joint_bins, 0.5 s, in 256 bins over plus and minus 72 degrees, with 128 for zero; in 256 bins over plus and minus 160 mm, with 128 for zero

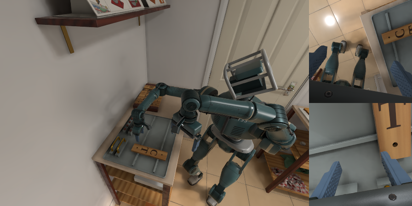R joints 95 59 -98 84 -87 87 81, 506 -377 74, -1 0 -100, 83 56 -1, 68. L joints 138 -10 -127 46 -27 99 -136, 480 -34 359, 0 0 -100, 0 -100 0, 110. Torso joints 360. Base. Camera 814 199 854, -48 -63 -60, -79 61 -1

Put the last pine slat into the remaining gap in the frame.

126 108 130 107 129 128 126 158 128 128 128 128 128 128 128 255 128 128 128 128
